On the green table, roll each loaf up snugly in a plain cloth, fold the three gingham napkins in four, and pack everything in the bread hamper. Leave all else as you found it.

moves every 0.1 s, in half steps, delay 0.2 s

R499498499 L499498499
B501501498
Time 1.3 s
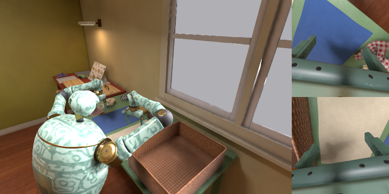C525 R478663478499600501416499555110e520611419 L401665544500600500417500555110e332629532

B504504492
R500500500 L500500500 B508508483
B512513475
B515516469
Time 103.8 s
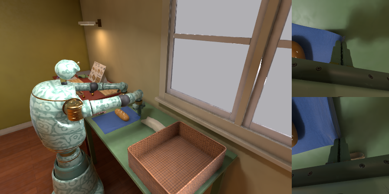C525 R483695565504600503579495561003e458623497 L444695613504600503580495560002e370640608

R479464484505500494500 L479464484505500494500
R478466483504500493500 L478466483504500493500
R477468481505500491500 L477468481505500491500
R472472480508500491500 L472472480508500491500
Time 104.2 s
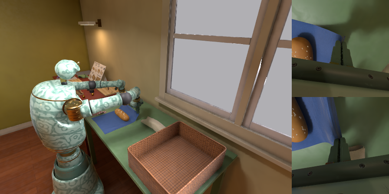C525 R479686562509599507579489560003e462615489 L441687611509599507579489560002e364637613

R471476479508500491500 L469476477508500491500
R469480477507500493500 L471480476507500490500
R468484476507500493500 L469484477505500491500
R468486476507500490500 L468488476507500493500
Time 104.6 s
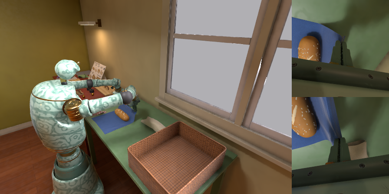C525 R473680558516598512578480559003e465610481 L435681606516598513578480559002e357636618

R466492475508500488500 L469492474509500490500
R466498475509500490500 L468498476509500487500
R466504475509500490500 L466504475508500488500
R468506476509500487500 L466506475509500490500
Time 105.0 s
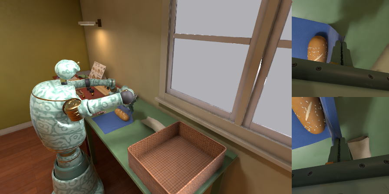C525 R467677553523596518576471558003e466606474 L429678601523595518576470558002e350635622

R468510476509500487500 L469510474511500488500
R469514477509500487500 L469514477511500485500
R474520478509500487500 L472520480511500485500
R475526480509500487500 L475526483511500488500
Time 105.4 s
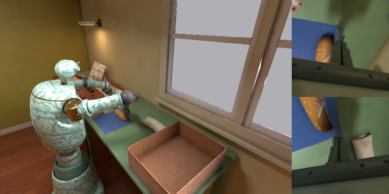C525 R460679547532591525573459555002e467606470 L421680596532591525573459555002e344637623

R478530483509500487500 L479532484511500488500
R478534485509500487500 L481534485511500485500
R480534487511500485500e495512526 L482534487511500485500
R480532490511500485500e477460560 L484532488512500487500
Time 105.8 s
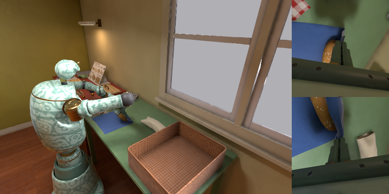C525 R454684543541585532568448552002e468609470 L416685592541585532568448552002e340642623

R484526494509498490500e454416588 L488526492509500490500
R495518493504500493500e442410590 L491518495505500491500
R502508491501502496500e457444556 L494510497
Re484480518
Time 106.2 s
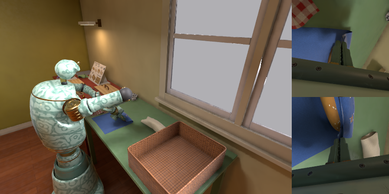C525 R450692542549578539562438548002e463602482 L413692590549578538562438548002e337649622

hold
hold
hold
hold
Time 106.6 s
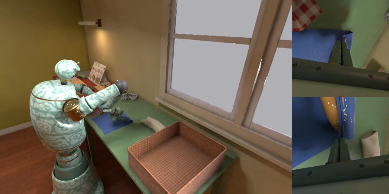C525 R451693541551577539561436547002e457595490 L413693589551577539561436547002e336650621

R499498499500500500507 L499498499500500500510
R499498499500500500517 L499498499501500499518
R499496499 L499496499
R499496499500500500510 L497496497500500500510
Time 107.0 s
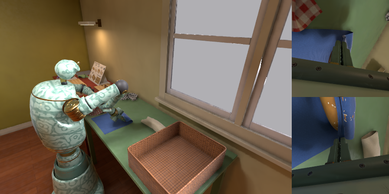C525 R451693541551577539561436547009e457595490 L413693589551577539561436547012e336650621

hold
R499498499 L499498499
hold
hold
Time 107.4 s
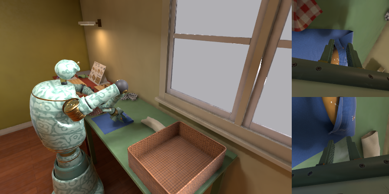C525 R450692540551577539561436547029e457594489 L412693589551577539561436547030e335650621

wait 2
R488486492495500506500 L491488492496502507500
R477474484491502513500 L481476485489502515500
R468472476485502519500 L471472479485500519500
R460476469481500523500 L463476472481500523500
R453488465481500526500 L456486468478500526500
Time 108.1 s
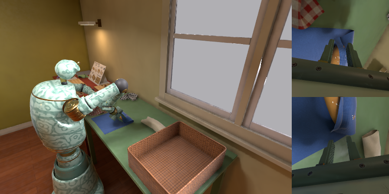C525 R448690539547581536564441549029e457591487 L410690588547581536564441549030e336648622

R450500462480500528500e502486480 L452498464480500528500
R447508460480500528500 L447508463480500528500
R446510458481500526500 L444514460480500528497
R444516457478500526500 L443516459478498526500
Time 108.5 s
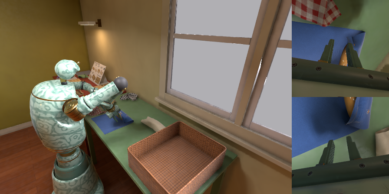C525 R438687531531592523573461556029e458586481 L401687581531592523574461555030e338642624

R446518458480500525500 L444518457480500525500
R444522460484500521500 L443524459484500521500
R447528460488500516500 L447530460488500516500
R450536462491500513500 L449536461491500513500
